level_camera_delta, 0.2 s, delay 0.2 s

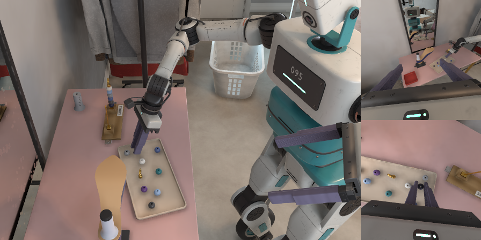R -143 957 938, -31 94 -13, -37 0 93, 20. L 194 548 487, -84 48 25, 26 -5 96, 128. Base. Camera 1774, 1 66 75, 100 -1 0

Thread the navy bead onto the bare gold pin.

R474420521500509500480 L500500500
